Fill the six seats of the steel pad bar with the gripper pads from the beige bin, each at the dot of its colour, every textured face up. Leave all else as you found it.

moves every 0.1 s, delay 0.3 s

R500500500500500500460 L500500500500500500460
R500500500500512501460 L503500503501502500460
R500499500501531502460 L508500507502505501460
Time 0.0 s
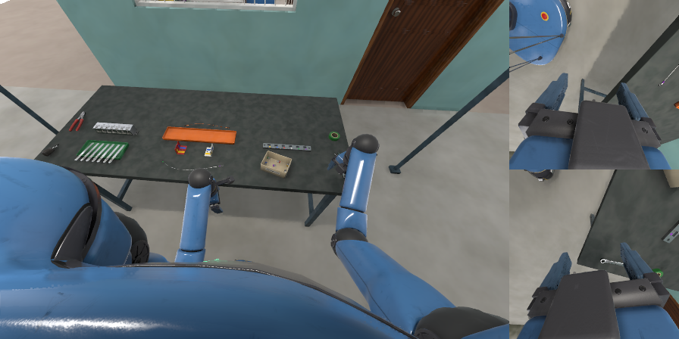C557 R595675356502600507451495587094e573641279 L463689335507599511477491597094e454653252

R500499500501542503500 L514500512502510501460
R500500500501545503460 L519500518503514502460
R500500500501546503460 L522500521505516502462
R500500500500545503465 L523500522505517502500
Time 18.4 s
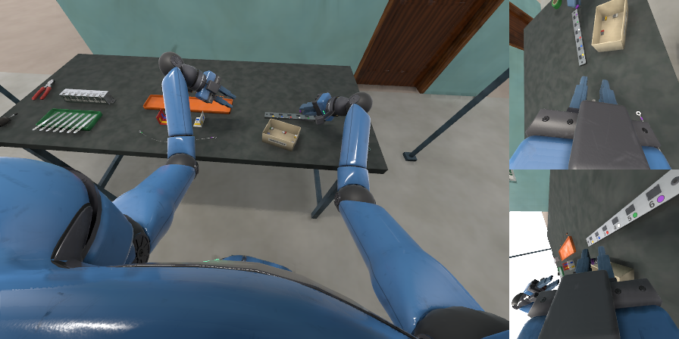C557 R556631414445558560560577480017e573620304 L481616408569570519464555425026e448620331

R515509511501499482500 L494504508500487513500
R515509511501498482500 L494504508501487513500
R515508511500498481500 L494504509502486513500
R515508511499498481500 L494504509502486513500
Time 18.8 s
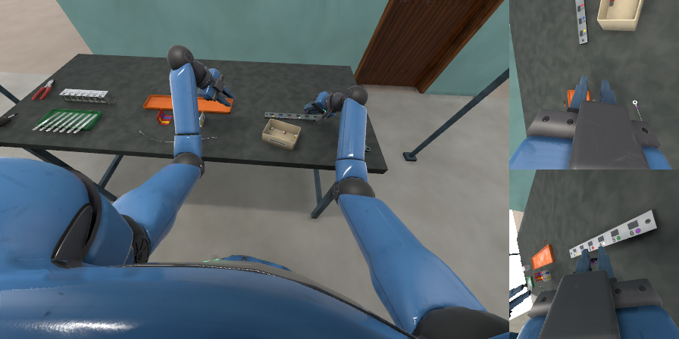C557 R562635420463570561580557484017e572615308 L479618412548583530470548417026e453619332

R515508512499497481500 L494504508502486513500
R515508511498497482500 L495503507502487511500
R515508511497497482500 L496502506502490508500
R513509510497498484500 L497501504501494505500
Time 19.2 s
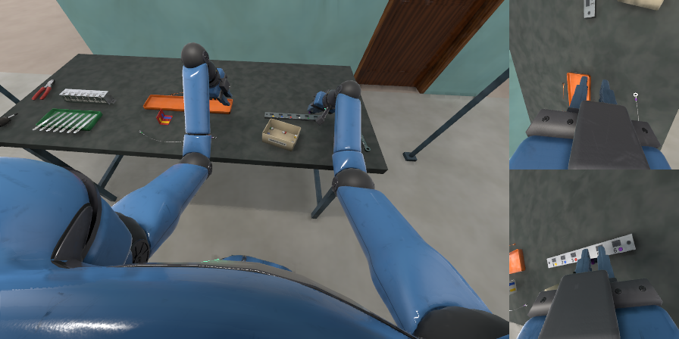C557 R569639425482578560594532487017e570610312 L476620416524589539479544413026e459619332

R509511507498498489500
R505509503499499494500 L500500499501500501500
hold
L500499500500500500500
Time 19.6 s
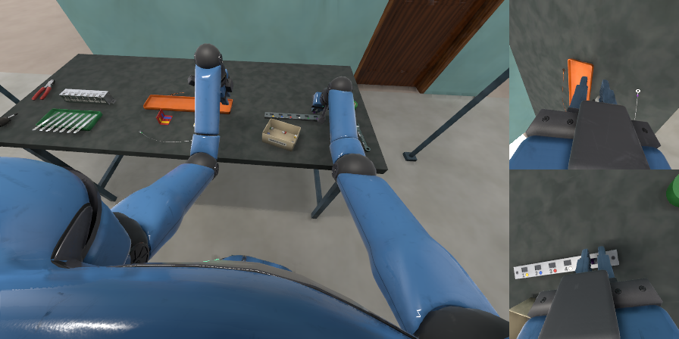C557 R576643430500583556599506491017e568600317 L474621418506590543487544411026e463619332

R500500500 L500499500
hold
hold
R500501499502500499500
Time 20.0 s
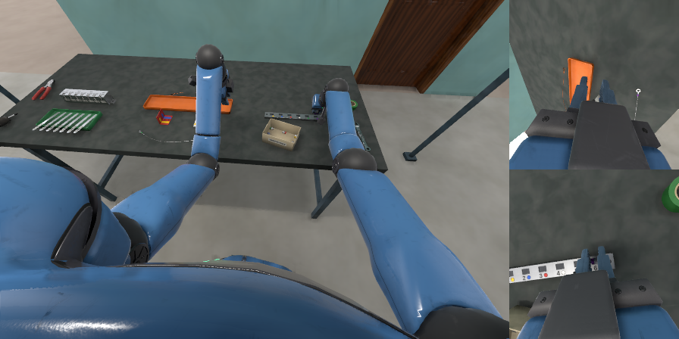C557 R577645431504583556600500492017e567598318 L474621418505590544486544411026e464619331

R500502499505500499500
R500505499508500500500
R501506499509500500500
R501506499506500499500
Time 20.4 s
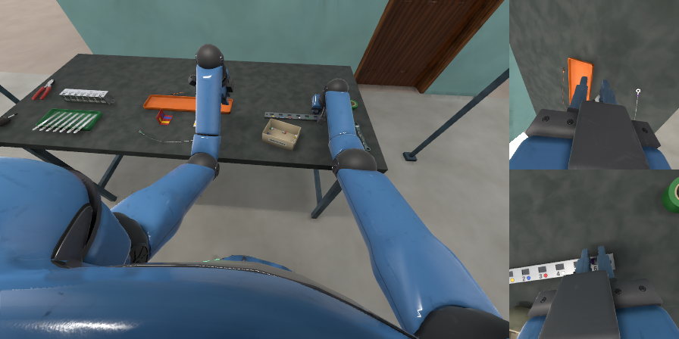C557 R577646431505582557600500492017e567599318 L474621418505590544487544411026e464619331

R500503499
hold
R500501499499500500500
R500501500494500501500
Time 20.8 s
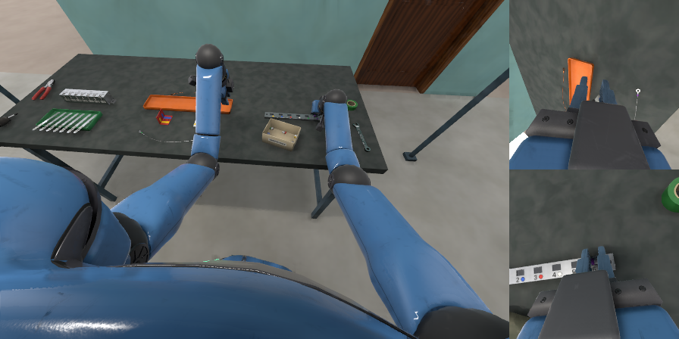C557 R577648431505576565600500492017e567609313 L474621418505590544486544411026e464619331

R500502501489500501500
R500502501491500501500
hold
hold
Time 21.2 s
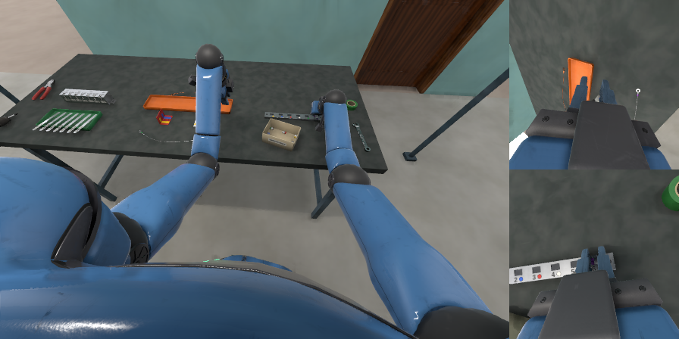C557 R577649431505578562600500492017e567606314 L474621418505590544486544411026e464619332

hold
R500501500502500500500
R500500500504500500500
R500498501507500499500
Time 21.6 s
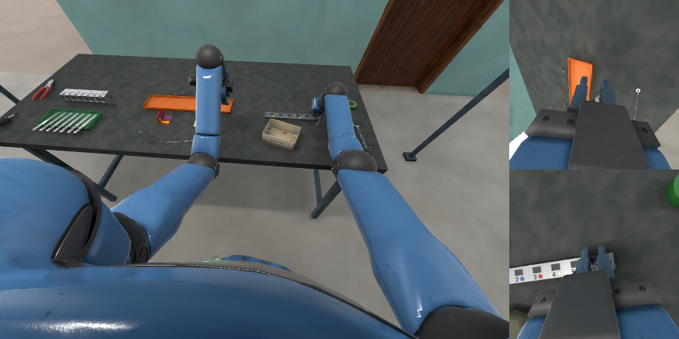C557 R577649431505583556600500492017e567598318 L474621418505590544487544411026e464619332

R500496501510500499500
R500498500
R500501499
R499501499501500500500
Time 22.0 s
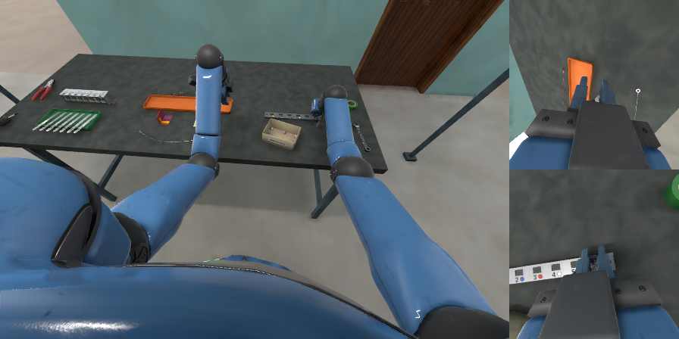C557 R577648431505579561600500492017e567604315 L474621418505590544486544411026e464619331

R499501498500500500500
R499502499493500501500
R500503500488500501500
R500501501491500501500
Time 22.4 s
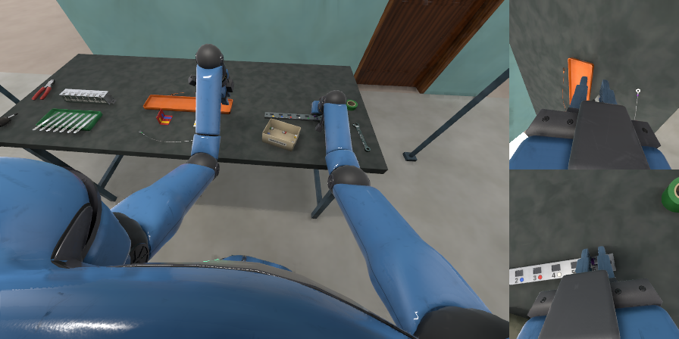C557 R577648431505575566600500492017e567609313 L474621418505590544486544411026e464619331

hold
hold
hold
R500501500500500500510
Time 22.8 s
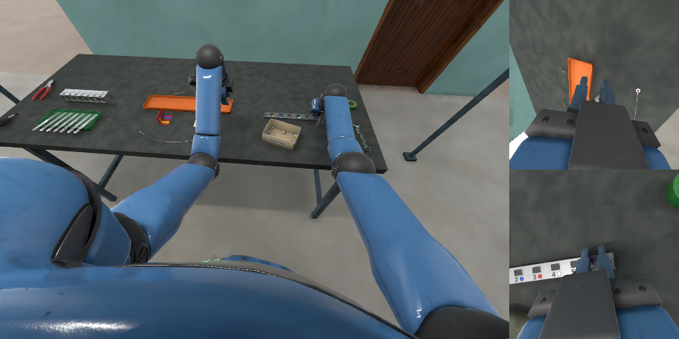C557 R577649431505583556600500492017e567599318 L474621418505590544487544411026e464619332

R500501500500500500509
hold
hold
R500498500
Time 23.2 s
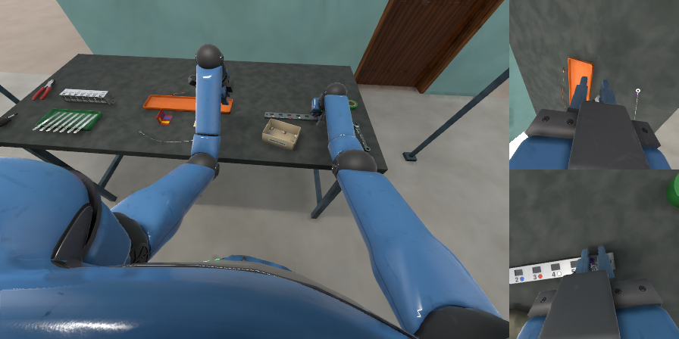C557 R577649431505583556600500492017e567598318 L474621418505590544487544411026e464619332

R500493500500500499500 L500500500
R496488498499497497500
R488486494497492494500
R483486491495489491500
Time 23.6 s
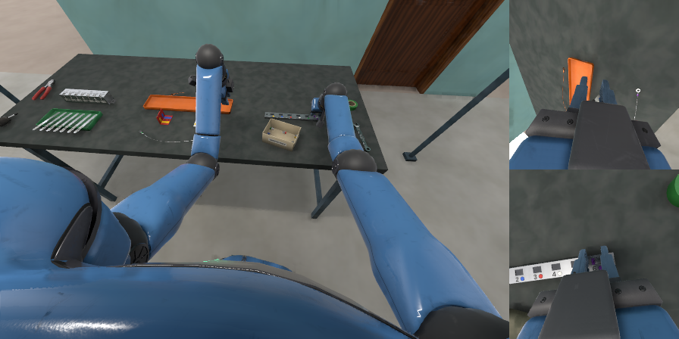C557 R577649430505583556600500492026e567599318 L474621418505590544486544411026e464619331

R482487490494487490500
R481488490494486490500 L500500500
R482489490494487490500
R482489490493487491500
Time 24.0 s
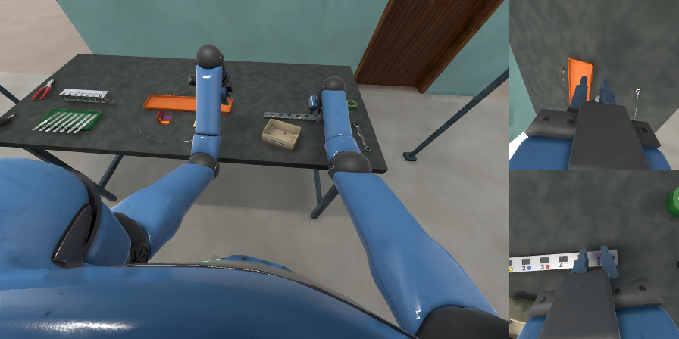C557 R573643428506585553600491502026e564600318 L474621418505590544486544411026e464619331

R481488490493486491500
R480489490494486491500
R479491490494486491500
R478493489493486492500
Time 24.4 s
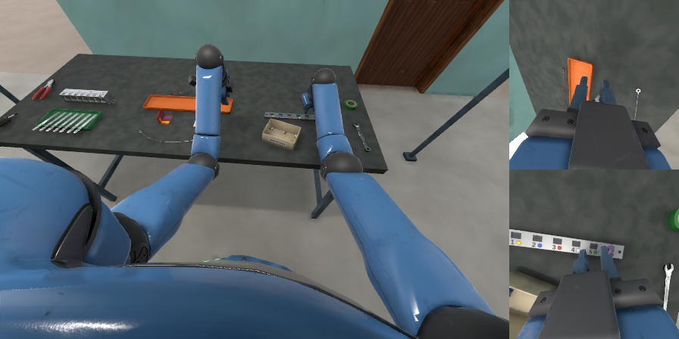C557 R565638424509588546594478525026e559600318 L474621418505590544486544411026e464619331

R477494488493486492500
R477495488493486492500
R477496488493486492500
R477496487492485493500
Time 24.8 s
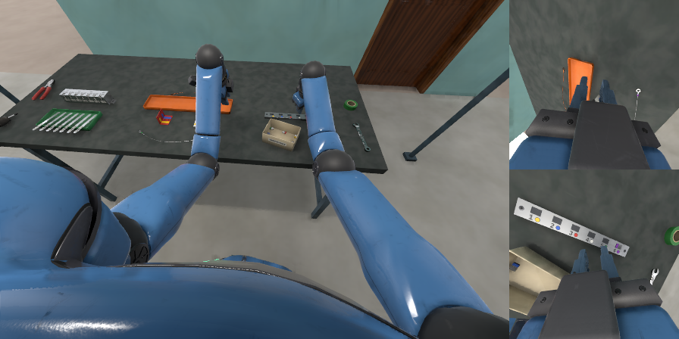C557 R554634419512592539581469550026e552598318 L474621418505590544486544411026e464619331

R477496487492485494500
R477496488493486494500
R477496488493486494500
R480496490493487494500
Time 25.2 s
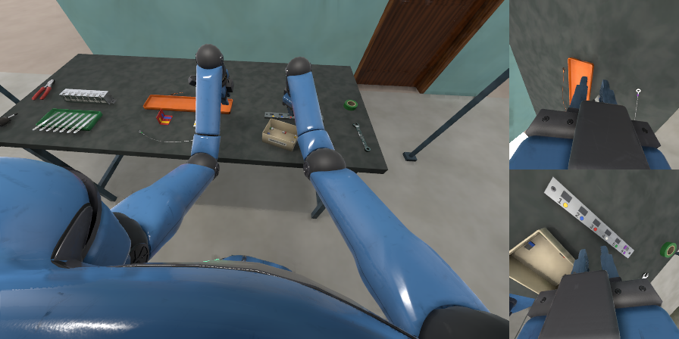C557 R545632414515594532566467568026e547597318 L474621418505590544486544411026e464619331

R484496492494490496500
R491498494496494498500
hold
R500500500
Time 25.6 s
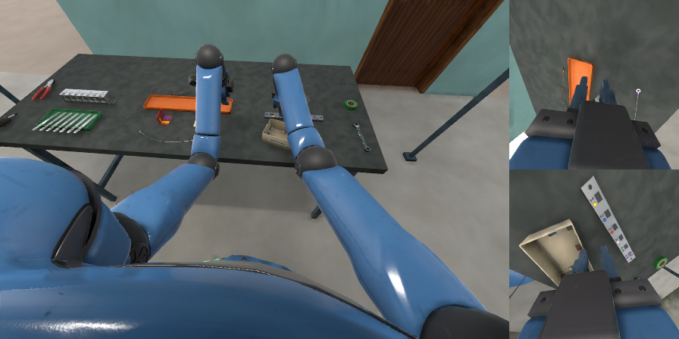C557 R535631409517595525546469583026e541595318 L474621418505590544486544411026e464619331

hold
hold
R501503496499499501500
R504508491497498502500
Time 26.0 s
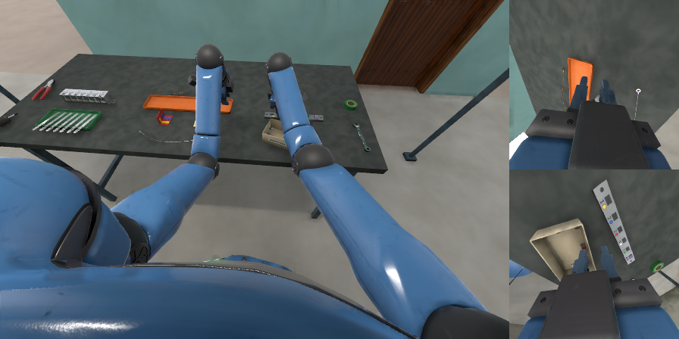C557 R533630407518596523541472587026e540593318 L474621418505590544486544411026e464619331

R507515486495498503500
R509519482494498504500
R510520479493497505500
R510521479492497505500
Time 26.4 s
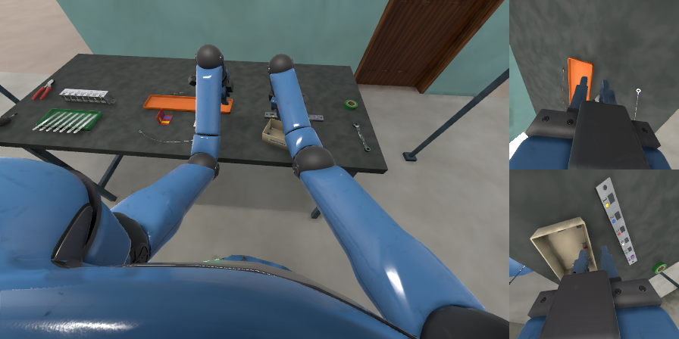C557 R534632406516596521540474588026e541596318 L474621418505590544487544411026e464619331

R510521479492497505500
R510520480493497505500
R509520481494497505500
R508519483494498504500
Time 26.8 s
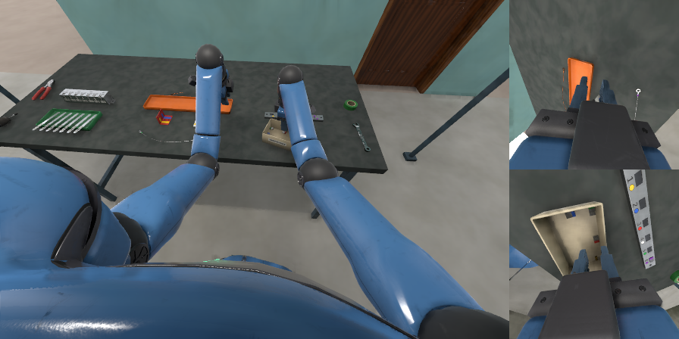C557 R537641397509599511538486591026e546604314 L474621418505590544486544411026e464619331

R505514489496499503500
R502508496
R500503499
hold
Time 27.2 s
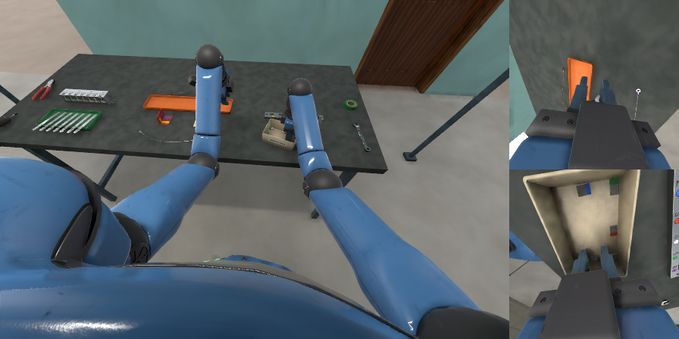C557 R542650389501600502535498594026e550612311 L474621418505590544486544411026e464619331

R500500500500500500487
R500500500
hold
hold
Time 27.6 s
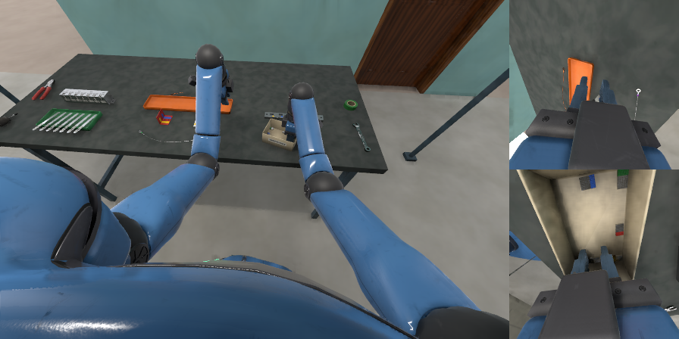C557 R542652388500600501534499594026e551613310 L474621418505590544486544411026e464619331

R500499500500500500493
hold
hold
hold
R496499501
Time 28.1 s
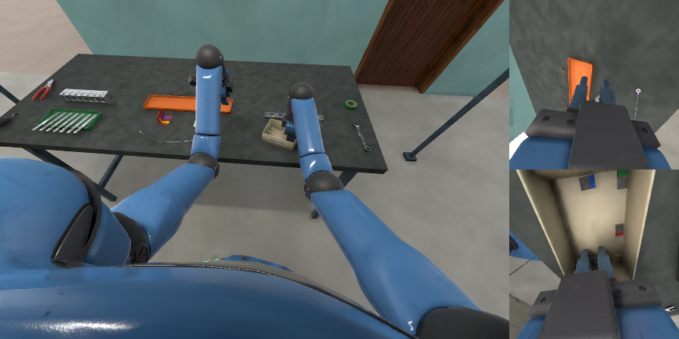C557 R542652388500600500534500594017e551613310 L474621418505590544486544411026e464619331

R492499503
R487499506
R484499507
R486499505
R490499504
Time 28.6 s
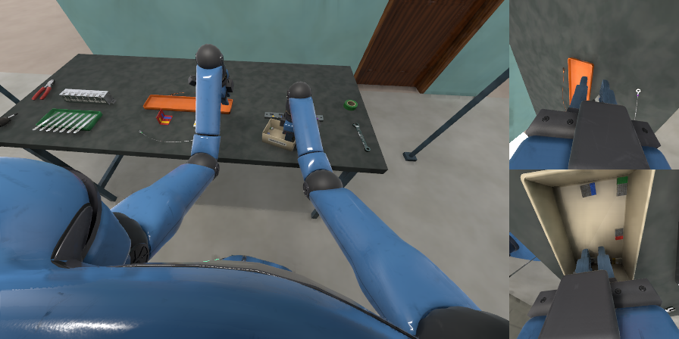C557 R540652389500600500534500594017e550612311 L474621418505590544486544411026e464619331

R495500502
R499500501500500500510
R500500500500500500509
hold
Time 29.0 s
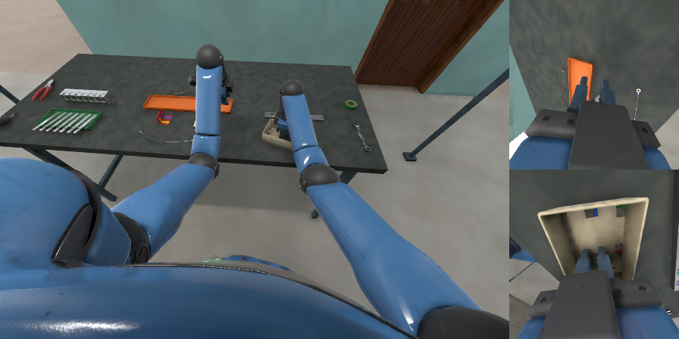C557 R534652391500600500534500594017e547607313 L474621418505590544486544411026e464619331

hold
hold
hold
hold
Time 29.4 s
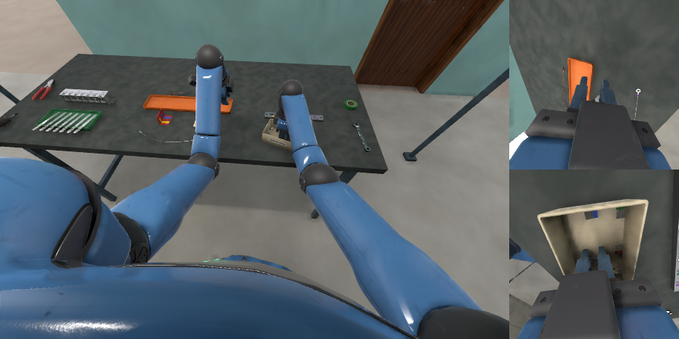C557 R534652391500600500534500594025e547607313 L474621418505590544486544411026e464619331

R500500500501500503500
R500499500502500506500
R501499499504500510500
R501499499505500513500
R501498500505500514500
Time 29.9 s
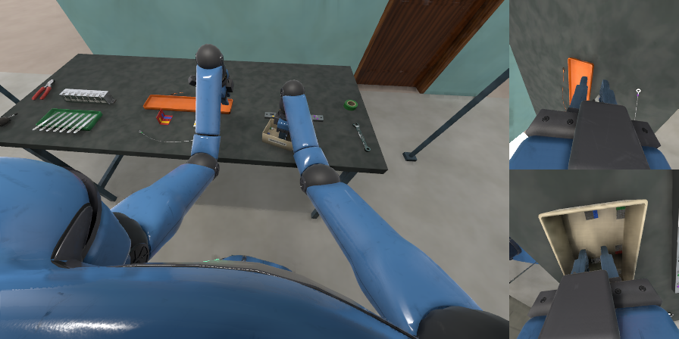C557 R534652391497600501534500594026e547608313 L474621418505590544487544411026e464619331

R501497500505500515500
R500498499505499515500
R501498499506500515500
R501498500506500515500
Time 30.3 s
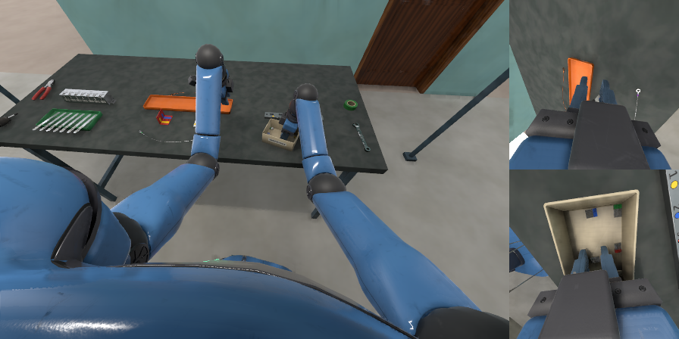C557 R534652391478597508534500594026e553614310 L474621418505590544486544411026e464619331

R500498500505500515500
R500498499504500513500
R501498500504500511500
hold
